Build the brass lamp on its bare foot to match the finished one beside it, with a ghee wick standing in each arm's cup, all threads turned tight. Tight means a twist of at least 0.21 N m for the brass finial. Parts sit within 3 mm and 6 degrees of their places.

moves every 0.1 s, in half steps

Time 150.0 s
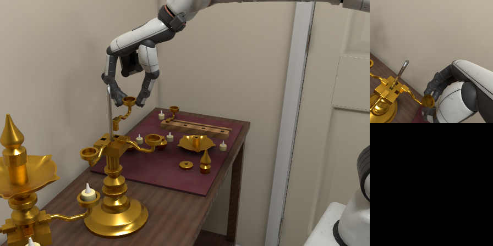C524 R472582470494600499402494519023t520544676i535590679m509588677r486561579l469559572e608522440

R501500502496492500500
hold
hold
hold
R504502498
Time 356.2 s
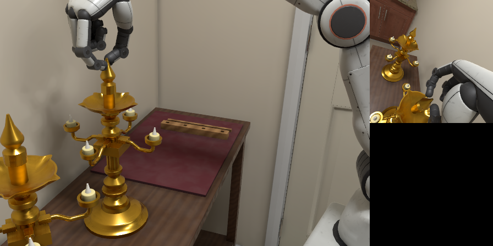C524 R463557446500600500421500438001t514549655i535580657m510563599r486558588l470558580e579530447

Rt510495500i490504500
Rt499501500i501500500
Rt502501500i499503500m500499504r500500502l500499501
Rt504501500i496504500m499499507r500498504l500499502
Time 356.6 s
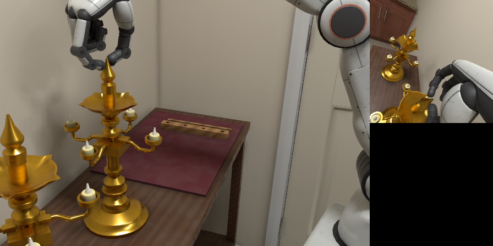C524 R463557446500600501421500438003t519548655i531583657m510562601r486558589l469557580e579530447

Rr500499504
Rt504497500i496504500r500500503l500500502
R503500501t501492500i498508500r500501502l500500502
Rt499489500i498511499
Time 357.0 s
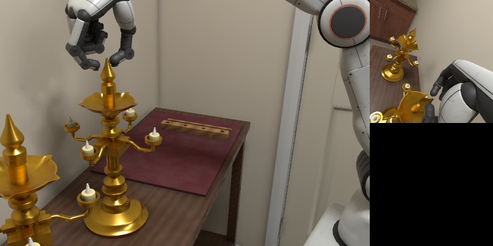C524 R463557446500600500421500438012t524543655i525590657m509562606r486557593l469557583e579530447

R504500500t499492500l501499501
R504500500l501499501
R503500501i500501500
R503506501
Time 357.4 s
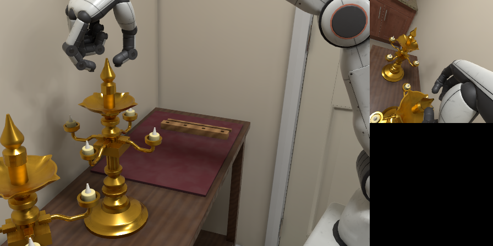C524 R463557446500600500421500438022t523536655i524597656m509562606r486557594l470556584e579529447

R503516501
R504524500
R504524500498500501500
R503518501
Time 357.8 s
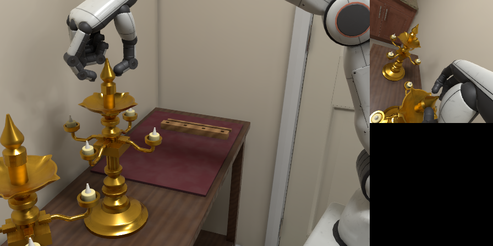C524 R463563446500600500421500438022t523536655i524597656m509562606r486557594l470556584e581529446

hold
hold
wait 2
Rt501504500i500497500
Rt501506500i500495500
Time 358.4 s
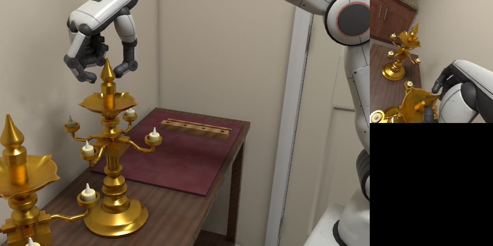C524 R463563446500600500421500438021t524537655i524597656m509562606r486557594l470556584e581528446

hold
Rt500498500i501495500
Ri501495500
Ri501495500
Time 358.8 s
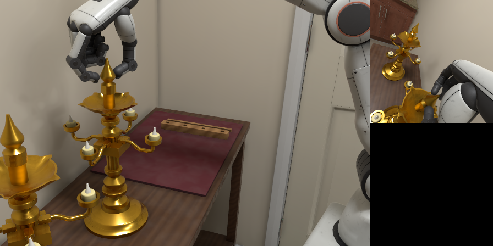C524 R463563446500600500421500438017t524538655i525591657m509562606r486557594l470556584e581528446

Ri500495500
Ri500495500
Ri500495500
Rt500505499i500498499m500500499
Rt501513496i502491495m500500497r500500497l500500498
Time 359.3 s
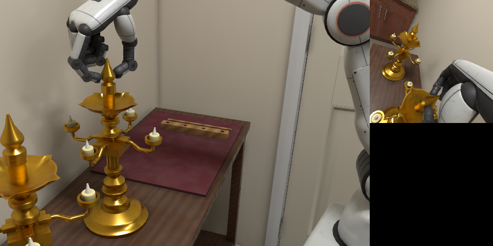C524 R463563446500600500421500438015t524538655i525586657m509562605r486557594l470556584e581528446

Rt502520493i503484491m500499495r500500496l501500496
Rt503522491i504481489m500500495r500500496
Rt502521492m500500495r500500496l501501496
Rt502522491i504480489m500500495r500500496l501501497
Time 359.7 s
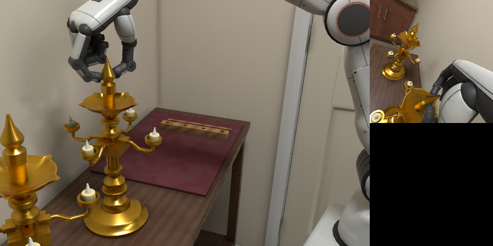C524 R463563446500600500421500438011t524541654i526586656m509562599r486557589l470556580e581528446

Rm500500496r500500496l501501497
Rm500500496r500501496l500501497
R504498500500502500500m500500496r499501496l500501497
R504498500500514500500m500500496r499501496l500501497
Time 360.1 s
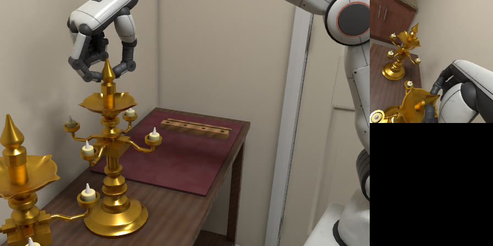C524 R463563446500600500421500439010t524542654i526586656m509562594r486558584l470558576e582528446

R504498500500526500500m500501496r499501496l500501497
R503498501500532500500
R503498501500534500500
R504496503500534500500t505521492m500502499r500502499l500501499
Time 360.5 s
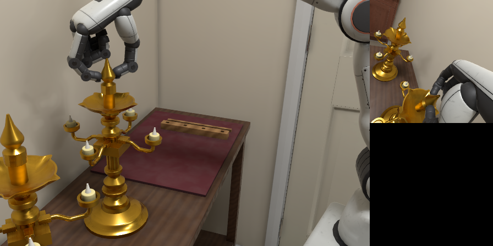C524 R463563446501600499410500457011t522542654i526586656m509563590r486558581l469559573e587526444

R504498503501534502500
R504498500501534502500
R504498500500534500500t505521491i503480490r499502499
R504498500500534500500
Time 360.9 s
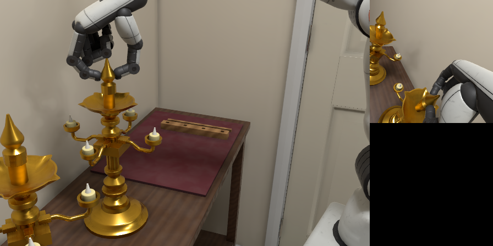C524 R463563446501600499402500481012t522542654i525585656m509564589r486560580l469560572e593524442

R504498500500534500500
R504498500500534500500
R504498500502534499500
R504498500502534499500t507522491
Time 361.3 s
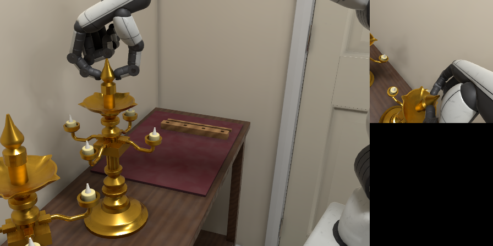C524 R464563447500600498400501507011t521542654i525585656m509564589r485561579l469560572e596524440

R504498500502534499500
R504498500500534500500
R504498500500534500500
R505500497500534500500
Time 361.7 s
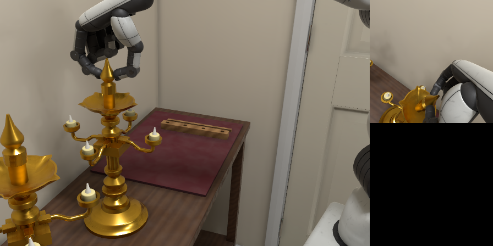C524 R464563447500600498405500531011t522542655i525585656m509564589r485561579l469560572e597523439

R505500497500534500500
R504500498499532498500
R504500498501532497500
R505502497501532497500
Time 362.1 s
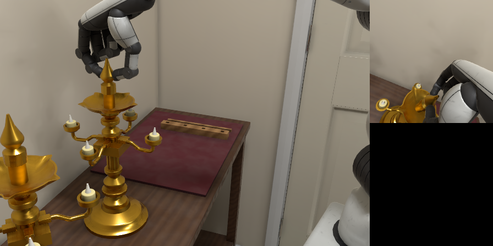C524 R464563447499600497415501553011t521543655i525585656m509564589r485561579l469560572e595524438

R505502497501532497500
R504502500499534498500
R505502497500534500500
R505502497502534499500t508521490i503482491
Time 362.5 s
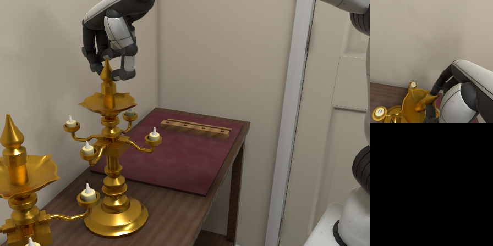C524 R465563447498600497430501572010t521543655i525584656m509564589r485561579l469560572e592525436

R505502497501534497500
R505502497498534496500
R504502498499532498500
R503504496501522497500
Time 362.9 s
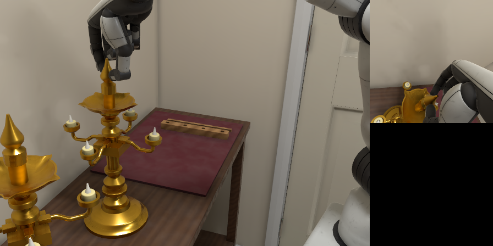C524 R465562447497600497450501586009t521544654i525584655m509564589r485561579l469560572e586526435

R501504497501508497500
R501504497
hold
R503498501500500500500
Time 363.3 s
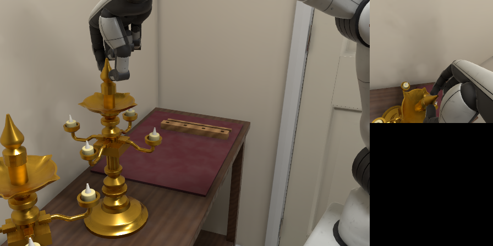C524 R465562447497600498452501588009t521544654i525584655m509564589r485561579l469560572e585527434

hold
hold
Rt509521490i503483492
R503498501500500500500
hold
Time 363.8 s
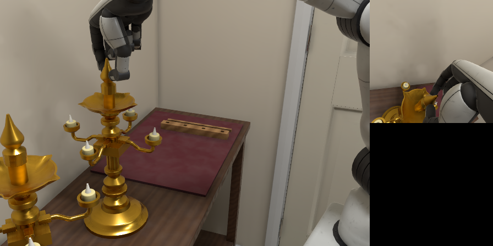C524 R465562447497600498451500587009t522544654i525584656m509564589r485561579l469560572e586526434

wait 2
Rt508520491i503484493
Rt504510496i501492497r501500500l499500500
Rt500499500i500499500
Ri500501500
Rt500498500i500502500
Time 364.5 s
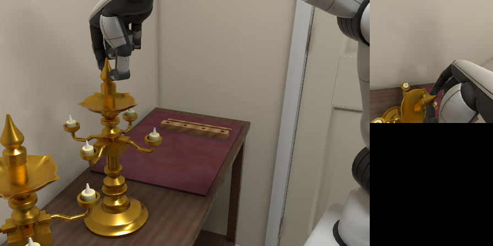C524 R465562447497600498451500587011t522542655i525585656m509564589r486561579l467560572e586526435

Rt501498500i500502500r499500500l501500500
Rt500497500i499503500
Rt501493500i499510500m500498506r500497504l502498504
Rt501495500i498511500m500499508r500497509l502496507
